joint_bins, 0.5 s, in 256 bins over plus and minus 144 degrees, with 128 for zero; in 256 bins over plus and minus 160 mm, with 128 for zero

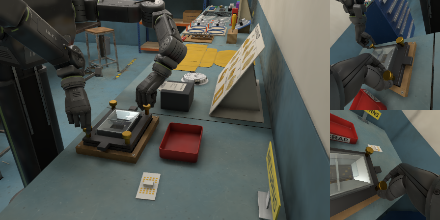R joints 119 24 -140 132 61 -75 148, 423 -155 76, -1 0 -100, 79 -61 -1, 11, tips 13 22 104, 13 55 105, 5 36 61, -8 34 55, -18 33 50. L joints 89 28 -104 80 129 -63 -77, 501 42 76, 0 1 -100, 44 90 0, 14, tips 12 -21 104, 13 -57 105, 5 -37 63, -8 -34 55, -18 -33 50. Torso joints 659. Base. Camera 929 -600 473, -43 77 -47, 87 49 -1

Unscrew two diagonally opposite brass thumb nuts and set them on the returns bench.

127 147 127 131 109 145 90 0 128 132 127 128 124 126 128 128 125 128 128 126 128 128 126 144 128 106 145 106 160 187 0 129 120 126 129 135 126 128 128 124 128 128 126 129 128 125 128 128 128 128
